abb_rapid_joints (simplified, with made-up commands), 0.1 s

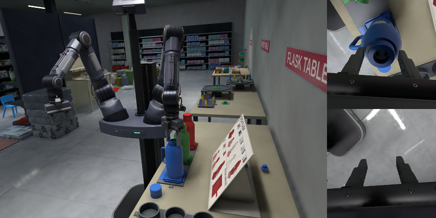R joints -38 20 -45 111 -7 53 -56, 404 -248 307, 0 0 -100, 82 -57 0, 53. L joints -16 14 -41 134 -20 29 144, 286 311 215, -1 0 -100, 49 87 0, 62. Torso joints 585. Base. Camera 1211 600 690, -90 -32 -30, -32 95 -6
T_ROB_R: MoveAbsJ [-37.7,20.2,-45.2,110.7,-7.1,52.8,-56.4], v10, fine, tool0;
T_ROB_R: g_MoveTo 52.9;
T_ROB_L: MoveAbsJ [-15.9,13.8,-41.0,134.0,-19.7,29.1,144.0], v10, fine, tool0;
T_ROB_L: g_MoveTo 61.9;
Set_torso [585.0];
Set_base [0.0,0.0,0.0];

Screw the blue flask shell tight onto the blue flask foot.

T_ROB_L: MoveAbsJ [-18.5,14.4,-43.7,134.1,-18.3,28.7,153.6], v150, fine, tool0;
